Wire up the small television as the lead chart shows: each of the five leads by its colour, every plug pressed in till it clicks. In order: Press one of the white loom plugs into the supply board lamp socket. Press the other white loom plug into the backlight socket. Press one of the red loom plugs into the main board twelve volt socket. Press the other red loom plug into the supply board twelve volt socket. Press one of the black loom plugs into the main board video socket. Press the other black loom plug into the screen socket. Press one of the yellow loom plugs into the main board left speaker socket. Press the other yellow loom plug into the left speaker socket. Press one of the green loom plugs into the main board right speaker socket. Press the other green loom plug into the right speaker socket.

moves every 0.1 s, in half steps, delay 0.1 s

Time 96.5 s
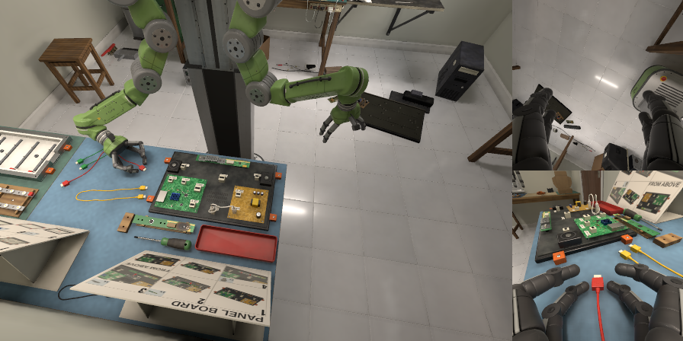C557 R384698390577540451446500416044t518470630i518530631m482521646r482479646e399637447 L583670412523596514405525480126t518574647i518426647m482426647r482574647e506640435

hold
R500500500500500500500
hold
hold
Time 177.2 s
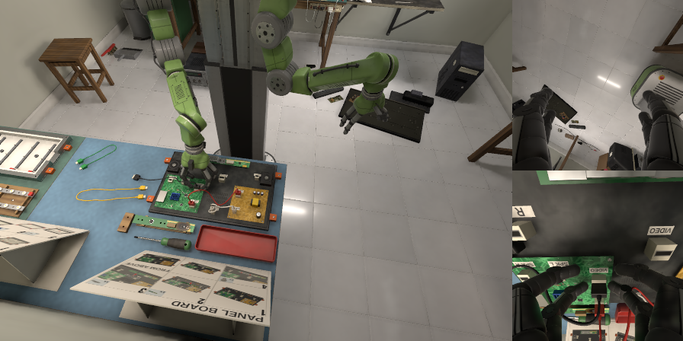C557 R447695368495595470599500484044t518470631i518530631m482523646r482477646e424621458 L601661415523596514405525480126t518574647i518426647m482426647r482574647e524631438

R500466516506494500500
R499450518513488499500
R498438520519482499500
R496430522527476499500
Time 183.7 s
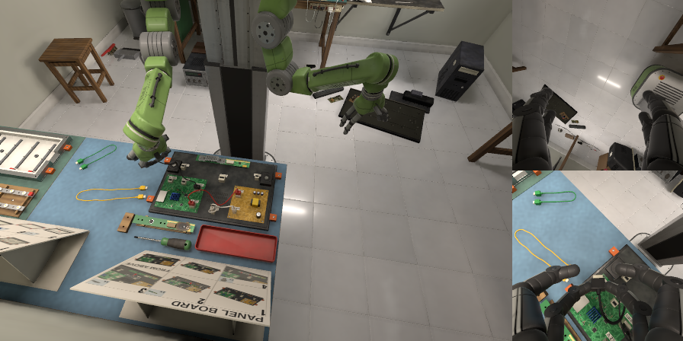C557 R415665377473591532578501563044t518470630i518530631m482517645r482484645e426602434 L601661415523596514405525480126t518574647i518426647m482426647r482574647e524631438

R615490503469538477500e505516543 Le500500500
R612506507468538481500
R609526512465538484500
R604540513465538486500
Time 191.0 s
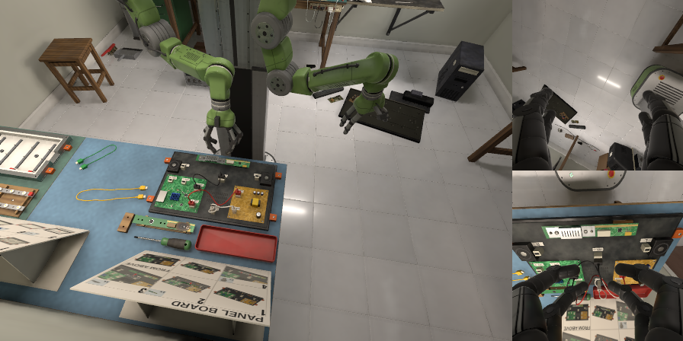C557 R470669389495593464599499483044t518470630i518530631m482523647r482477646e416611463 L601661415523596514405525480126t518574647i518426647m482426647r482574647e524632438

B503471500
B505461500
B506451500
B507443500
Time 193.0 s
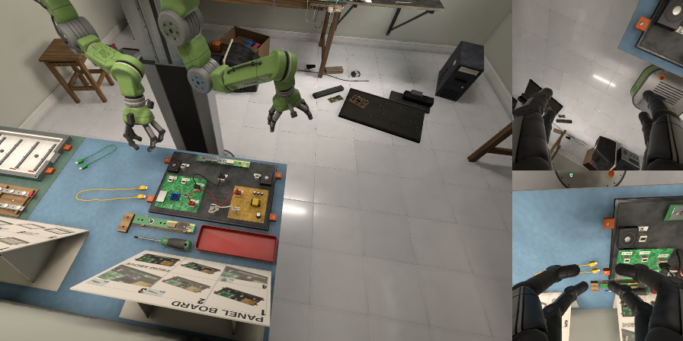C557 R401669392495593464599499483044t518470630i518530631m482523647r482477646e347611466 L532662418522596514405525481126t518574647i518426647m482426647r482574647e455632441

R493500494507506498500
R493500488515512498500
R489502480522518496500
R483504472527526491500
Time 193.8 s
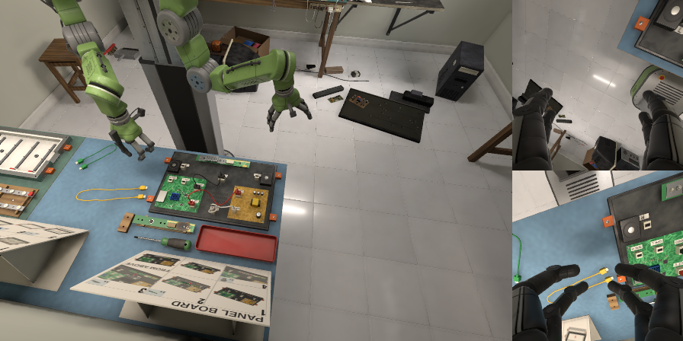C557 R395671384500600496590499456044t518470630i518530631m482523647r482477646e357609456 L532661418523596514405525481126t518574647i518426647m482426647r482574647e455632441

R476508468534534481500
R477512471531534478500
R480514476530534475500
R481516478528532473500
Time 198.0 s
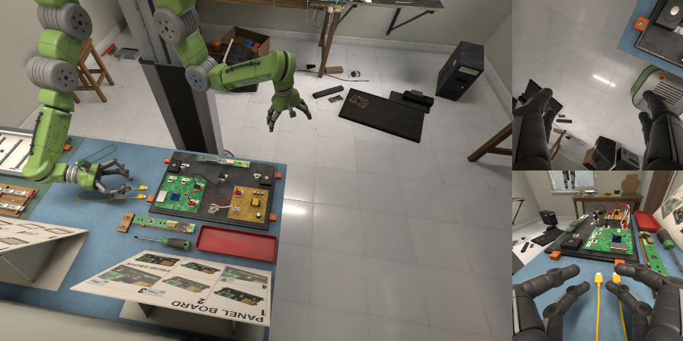C557 R385691366592539508508500400044t518470630i518530631m482520647r482480646e344617418 L532661417523596514405525481126t518574647i518426647m482426647r482574647e454630441

R528530506500502500500
R518522503
R510514503
R506508502
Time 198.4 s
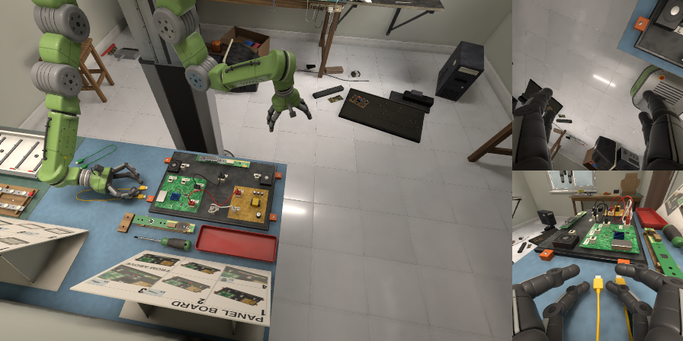C557 R391697367592539507507500400044t518470630i518530631m482519647r482480646e346619416 L532661417523596514405525481126t518574647i518426647m482426647r482574647e454630441

hold
hold
hold
Rm500483495r500515497
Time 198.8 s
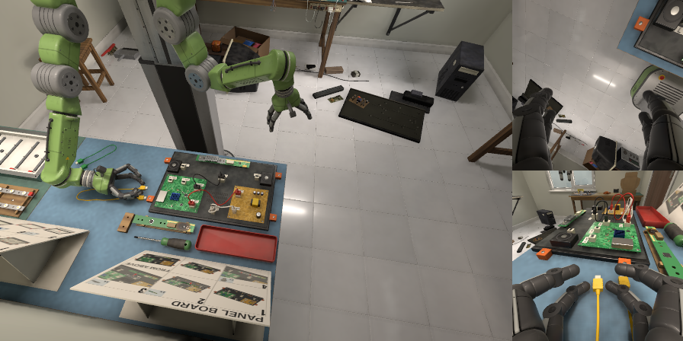C557 R391698367592539506507500400044t518470630i518530631m482519647r482480646e346619416 L532661417523596514405525481126t518574647i518426647m482426647r482574647e454630441

Rm500481493r500519493
Rm500482492r500518492
Rm500482491r500518491
Rr500518491
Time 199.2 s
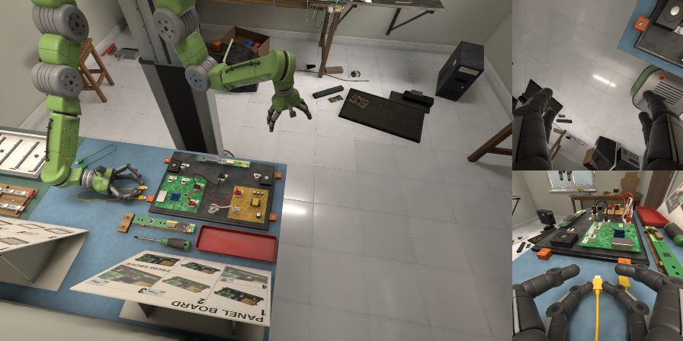C557 R391698367592539506507500400044t518470630i518530631m482513645r482486645e346619416 L532661417523596514405525481126t518574647i518426647m482426647r482574647e454630441

hold
hold
hold
hold
R499494502499498502500
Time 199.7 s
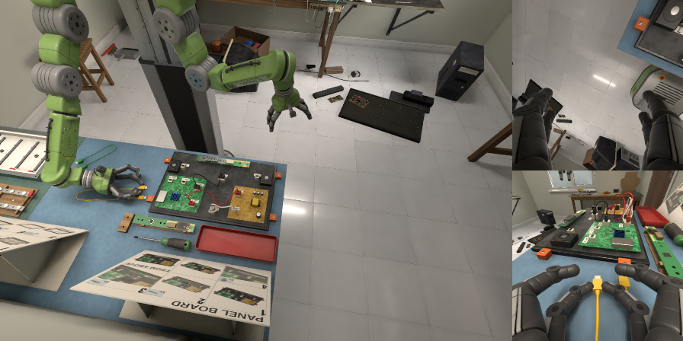C557 R391698367592539506507500400044t518470630i518530631m482513645r482486645e346619416 L532661417523596514405525481126t518574647i518426647m482426647r482574647e454630441

R501490502498494508500
R502482501498486516500e514496516
R504474501498480522500e518494517
R512466501494474528500 Le502504499
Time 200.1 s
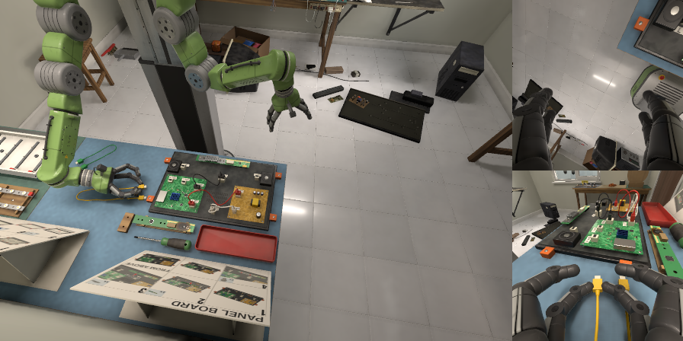C557 R392697367589545510512500401044t518470630i518530631m482513645r482486645e347619418 L531661417523596514405525481126t518574647i518426647m482426647r482574647e454630442

R519460505493470533500
R528454506490466537500
R538450506485466537500
R547450509484466535500
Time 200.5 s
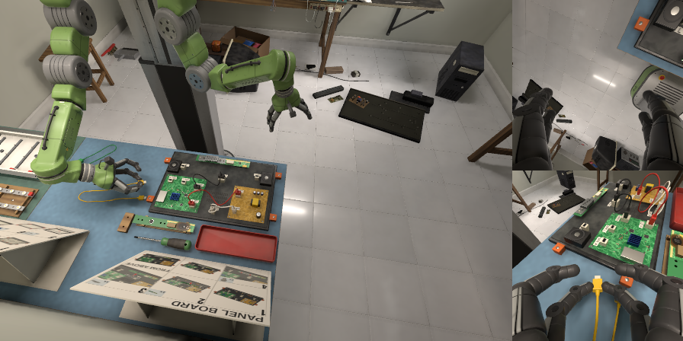C557 R395689367572565524532500405044t518470630i518530631m482513645r482486645e354616422 L532661417523596514405525481126t518574647i518426647m482426647r482574647e454630441

R555450511484464535500
R561458513480464534500
R565466514478464533500
R567476514477464531500
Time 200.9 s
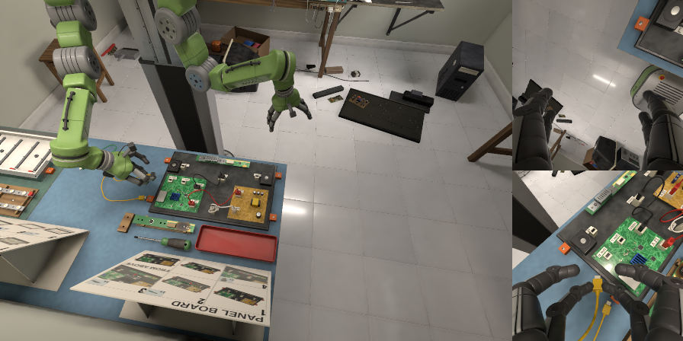C557 R407679370541586529558500418044t518470630i518530631m482513645r482486645e362611425 L532661417523596514405525481126t518574647i518426647m482426647r482574647e454630441

R569482513474466528500
R569492513472466527500
R568496515470466527500
R564502516468466524500
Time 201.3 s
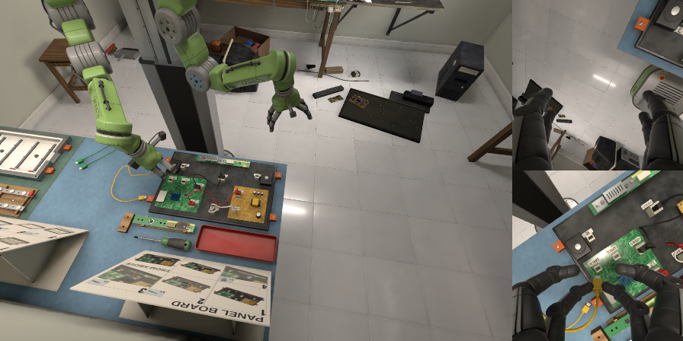C557 R421677372514597518577501436044t518470630i518530631m482513645r482486645e372610427 L532661417523596514405525481126t518574647i518426647m482426647r482574647e454630441

R558506514466466519500
R544514514464466519500
R530522512464466517500
R515530513463466515500
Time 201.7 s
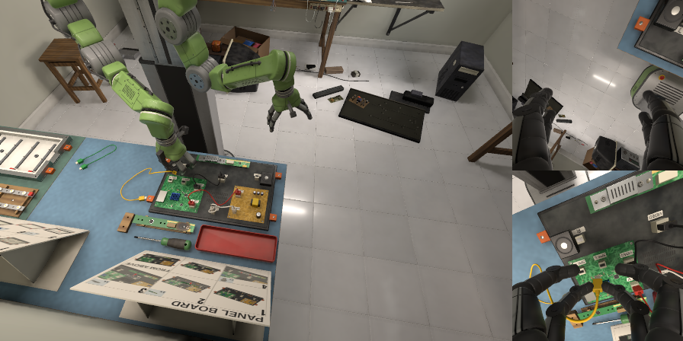C557 R432679374497600494590501457044t518470630i518530631m482513645r482486645e380611432 L532661417523596514405525481126t518574647i518426647m482426647r482574647e454630441

R506536510464466511500
R498534508469472508500
R494530507474478505500
R495520505481484503500
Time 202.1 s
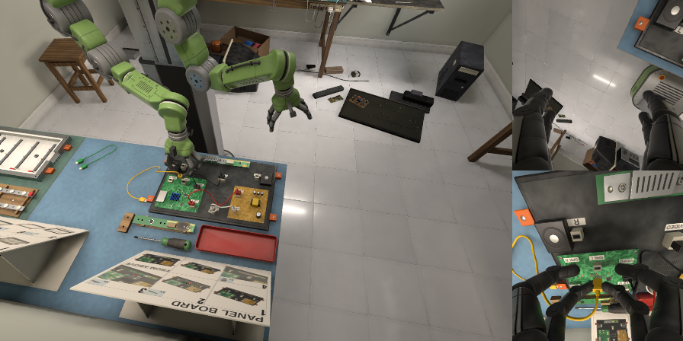C557 R434686374493595470598501478044t518470630i518530631m482513645r482486645e378617440 L532661417523596514405525481126t518574647i518426647m482426647r482574647e454630441

R495514503487490503500
hold
hold
hold
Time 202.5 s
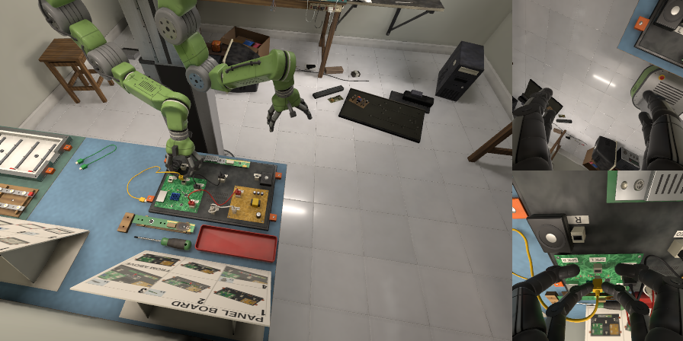C557 R433689374493592462599501484044t518470630i518530631m482513645r482486645e376620443 L532661417523596514405525481126t518574647i518426647m482426647r482574647e454630441

hold
hold
hold
R496500501
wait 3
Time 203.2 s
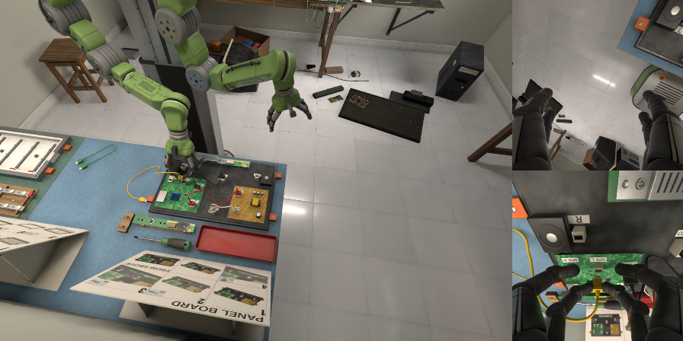C557 R433689374493592462599501484044t518470630i518530631m482513645r482486645e375620443 L532661417523596514405525481126t518574647i518426647m482426647r482574647e454630441

R499502502502500501500
R500504500504500499500
R500508500506500500500
R499512502508500500500
R499514502
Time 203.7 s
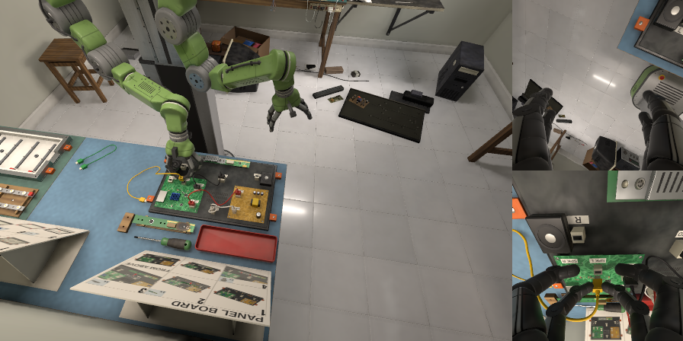C557 R433690374493593465599501484044t518470630i518530631m482513645r482486645e376620442 L532661417523596514405525481126t518574647i518426647m482426647r482574647e454630441

R499512502
R497512503
R495510503
R495510503
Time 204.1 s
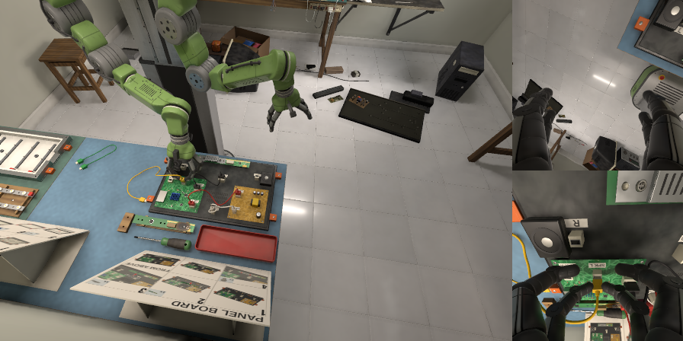C557 R434692374493594467599501484044t518470630i518530631m482512644r482486644e377620441 L532661417523596514405525481126t518574647i518426647m482426647r482574647e454630441

hold
hold
R496498501
R498490501
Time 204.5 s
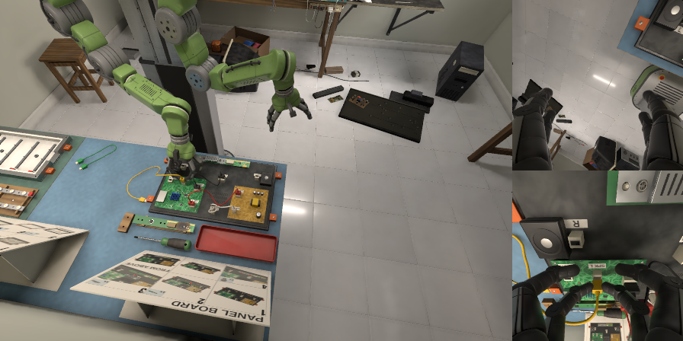C557 R434692374493594466599501484044t518470630i518530631m482512644r482486644e377620441 L532661418523596514405525481126t518574647i518426647m482426647r482574647e454630441

R498490499
hold
hold
R498500501
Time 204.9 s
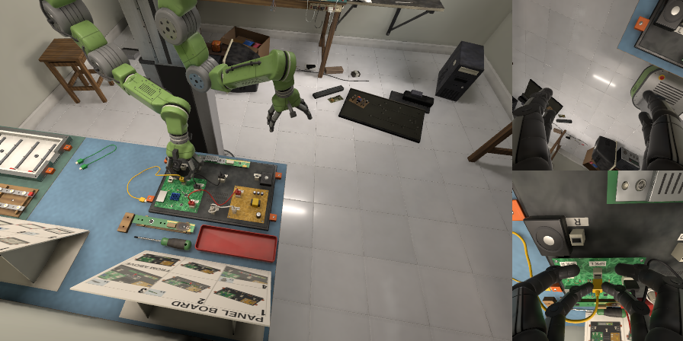C557 R433691374493594467599502484044t518470630i518530631m482513644r482486644e377620441 L532661417523596514405525481126t518574647i518426647m482426647r482574647e454630441

R498504501
R498508501
R498512501
R497514503
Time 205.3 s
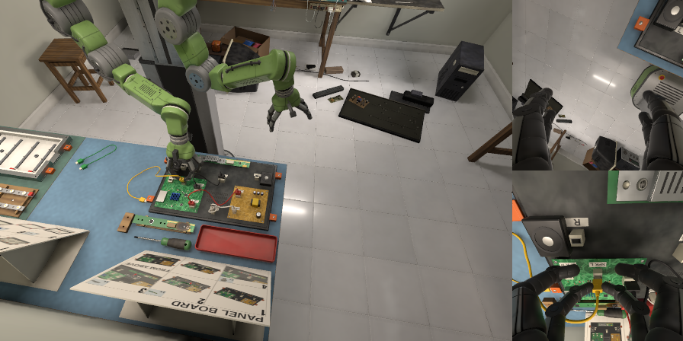C557 R433692374493594467599502484044t518470630i518530631m482513644r482486644e377620441 L532661417523596514405525481126t518574647i518426647m482426647r482574647e454630441

R495512503
hold
hold
hold
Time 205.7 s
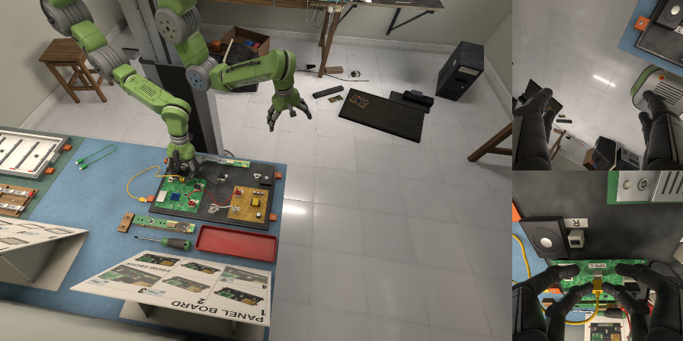C557 R433692374493594466599501484044t518470630i518530631m482513644r482486644e377620441 L532661418523596514405525481126t518574647i518426647m482426647r482574647e454630441

R494514500
R492518500
R491520502
R492520506
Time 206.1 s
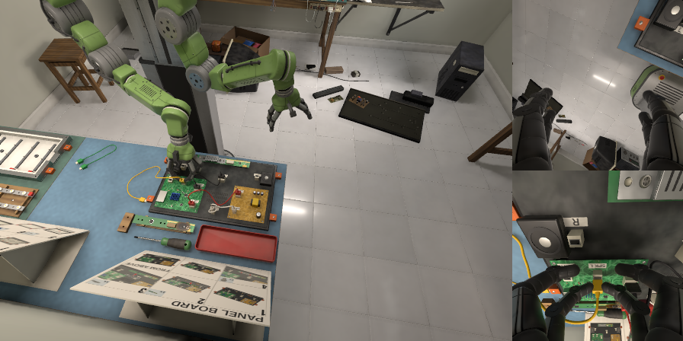C557 R433693374494594466599501484044t518470630i518530631m482512643r482486643e377620441 L532661418523596514405525481126t518574647i518426647m482426647r482574647e454630441

R494516507
R495508505
hold
R493510502
hold
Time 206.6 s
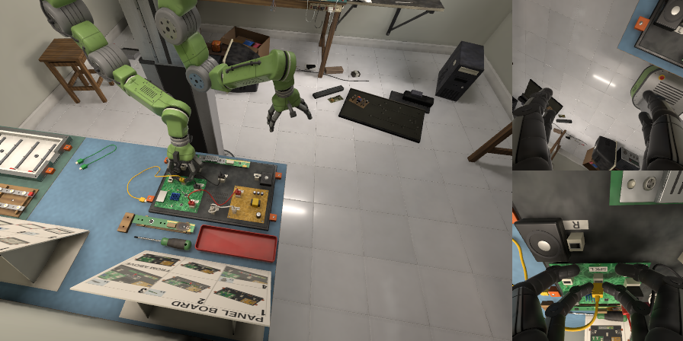C557 R433694374493594466599501484044t518470630i518530631m482513644r482487643e377621442 L532661417523596514405525481126t518574647i518426647m482426647r482574647e454630441

hold
hold
R494510500
R494512498
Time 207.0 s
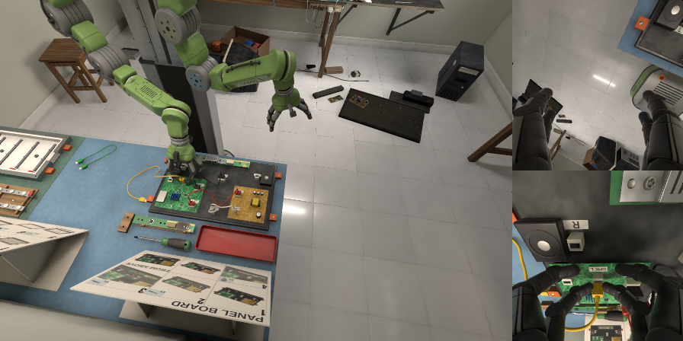C557 R433695374494594466599501484044t518470630i518530631m482513644r482487643e377621441 L532661418523596514405525481126t518574647i518426647m482426647r482574647e454630441

R494514500
R495514505
R494514507
hold
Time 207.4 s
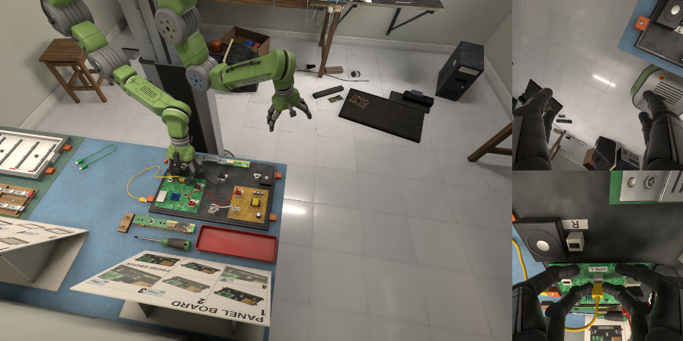C557 R433695374494594466599501484044t518470630i518530631m482513644r482487643e377621441 L532661418523596514405525481126t518574647i518426647m482426647r482574647e454630441

R495516503
R493516502
hold
hold
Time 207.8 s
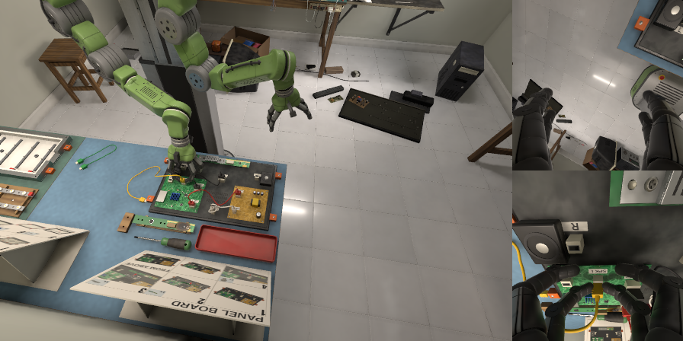C557 R433696374493594466599501484044t518470630i518530631m482513644r482487643e377621441 L532661418523596514405525481126t518574647i518426647m482426647r482574647e454630441

hold
Rm500501499r500498499
Rm500509498r500491498
hold
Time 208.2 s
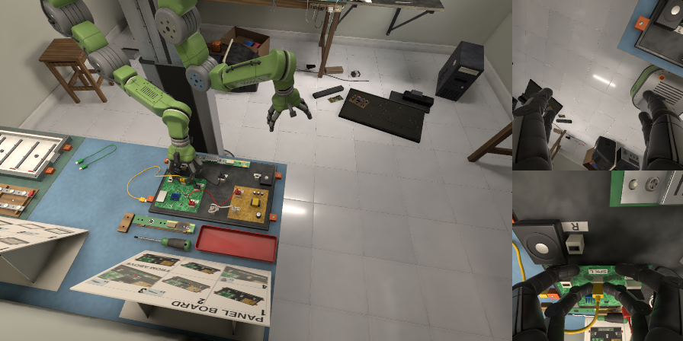C557 R433696374493594466599501484044t518470630i518530631m482515643r482486643e377621441 L532661418523596514405525481126t518574647i518426647m482426647r482574647e454630441

Rm500508497r500489499
Rm500505500r500496501
Rm500501502r500500502
Rm500498503
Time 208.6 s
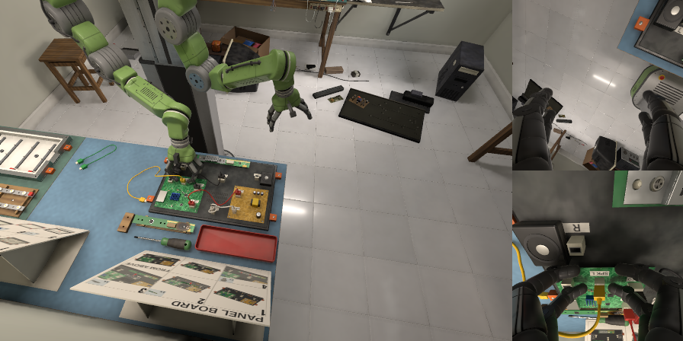C557 R433697374493594467599502484044t518471630i518530631m482523641r482476642e377621441 L532661417523596514405525481126t518574647i518426647m482426647r482574647e454630441

hold
Rr500502500
Rm500499500r500501500
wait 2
R499498504
R498492506
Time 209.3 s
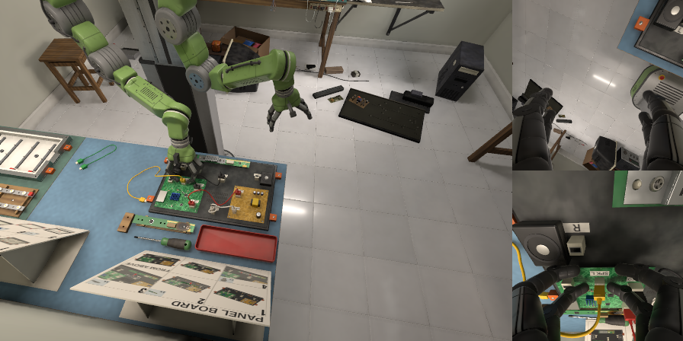C557 R433697374493594467599502484044t518471630i518530631m482521644r482479643e377621441 L532661418523596514405525481126t518574647i518426647m482426647r482574647e454630441

R499480510501502498500
R503468513505506497500m500499501r500501501
R505454518509510496500m500499502r500501502
R505444520516518496500r500501502
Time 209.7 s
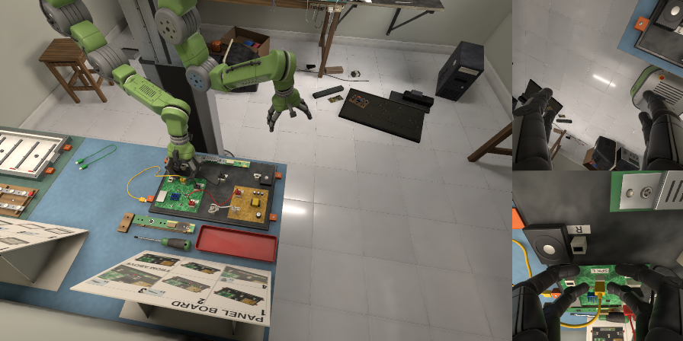C557 R433693376493595469598501482044t518470630i518530631m482521644r482479643e377620442 L532661417523596514405525481126t518574647i518426647m482426647r482574647e454630441

R505436518522526496500r500501502
R506432516527530493500m500499501
R503432511530534490500r500501501
R496438507530538488500
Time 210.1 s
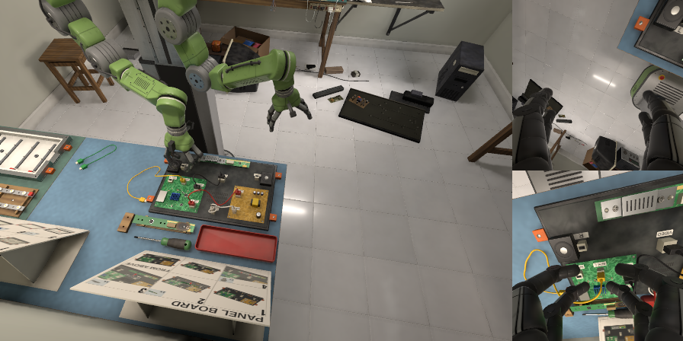C557 R434682380493598481595501469044t518470630i518530631m482520646r482480646e378615439 L532661418523596514405525481126t518574647i518426647m482426647r482574647e454630441

R484450500531538484500
R469462491530538481500
R453478481528538481500
R442490471527538478500
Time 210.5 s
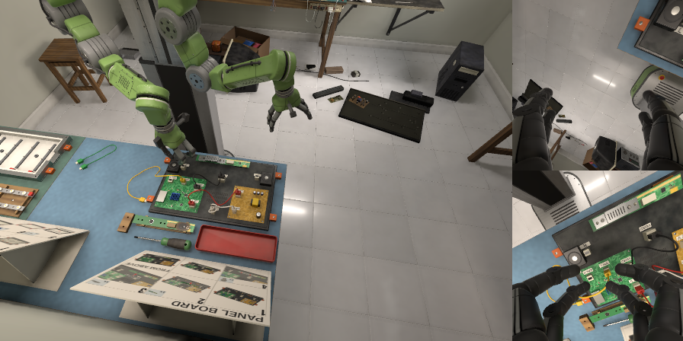C557 R433670381502600503584500445044t518470631i518530631m482520646r482480646e377608434 L532661417523596514405525481126t518574647i518426647m482426647r482574647e454630441

R434500467525538476500
R431502466523538475500
R427506465522536475500
R427506465518536474500e459512491 Le500498500
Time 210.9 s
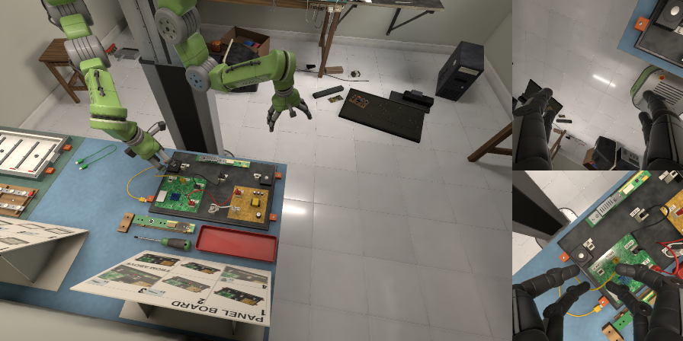C557 R419669374524595520563500422044t518470630i518530631m482520646r482480646e369607431 L532661417523596514405525481126t518574647i518426647m482426647r482574647e454630441

R428506467516538471500
R429508470514538471500
R433514473511538470500
R440522477509536469500
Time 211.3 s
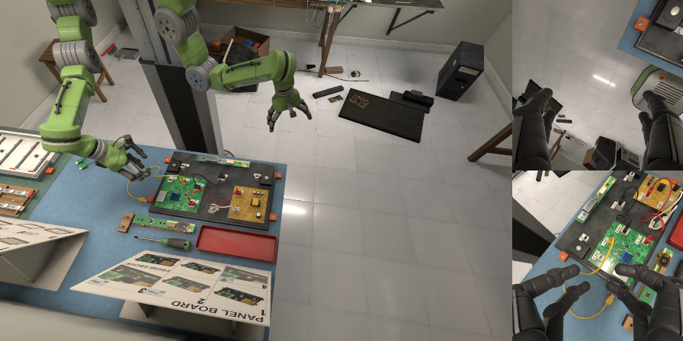C557 R407669368546586522542500409044t518470630i518530631m482520646r482480646e361609429 L532662417522596514405525481126t518574647i518426647m482426647r482574647e454630441

R447528481507536469500
R455532483505538468500
R460536487503538468500
R463538490501536467500
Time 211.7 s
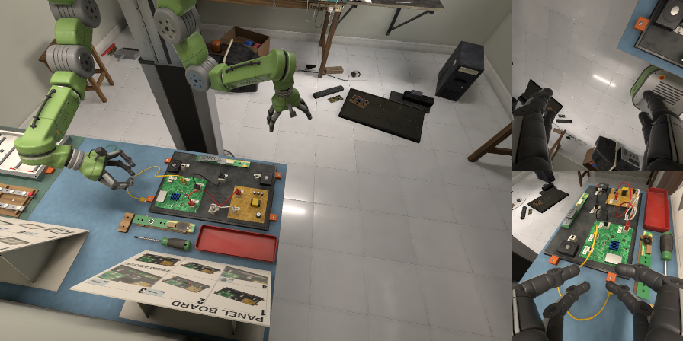C557 R394675362572569509513500401044t518470630i518530631m482520646r482480646e354613431 L532661417523596514405525481126t518574647i518426647m482426647r482574647e454630441

R465540492498536468500
R467540493496536470500
R471534494495532474500
R476526495495524480500
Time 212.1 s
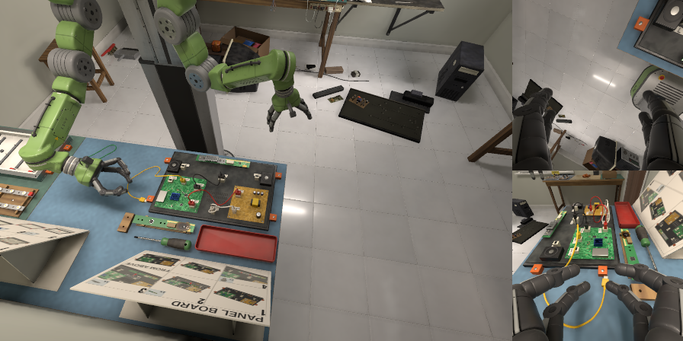C557 R387683359586550488486500401044t518470630i518530631m482520646r482480646e350619434 L532661417523596514405525481126t518574647i518426647m482426647r482574647e454630441

R485518500497516487500
R492510500498510491500
R496504501497506495500
hold
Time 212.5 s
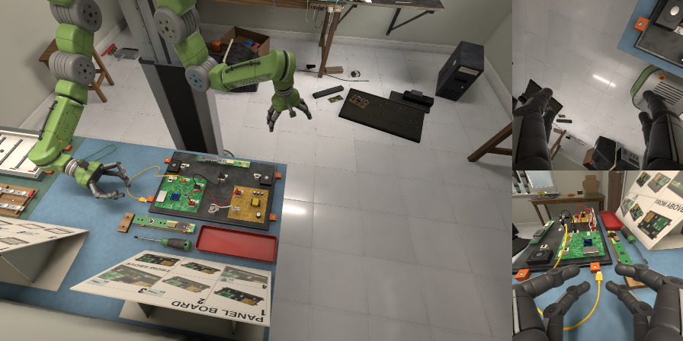C557 R384687357589540476474501404044t518470630i518530631m482520646r482480646e348622435 L532661417523596514405525481126t518574647i518426647m482426647r482574647e454630441

hold
hold
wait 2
R501500502
R503500503
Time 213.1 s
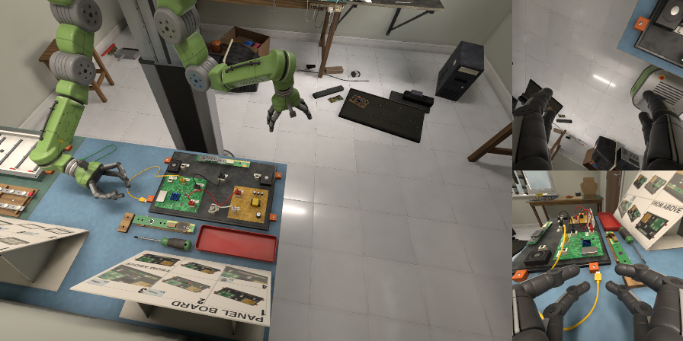C557 R383687357589539475472500404044t518470630i518530631m482520646r482480646e348622436 L532661417523596514405525481126t518574647i518426647m482426647r482574647e454630441

hold
R499498502
hold
hold
R504504501
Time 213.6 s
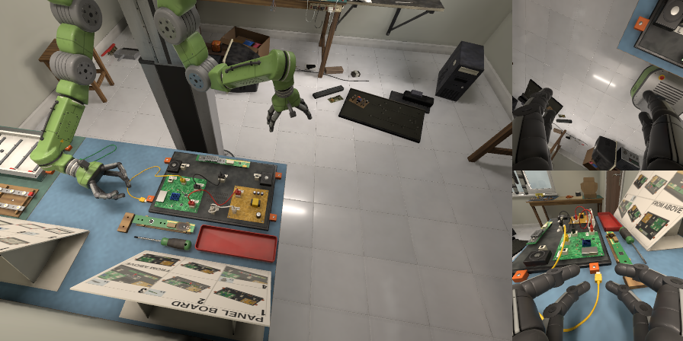C557 R384687357589539475473500404044t518470630i518530631m482520646r482480646e348622436 L532661417523596514405525481126t518574647i518426647m482426647r482574647e454630441

R511510499
R522520496
R529528492
R531532492
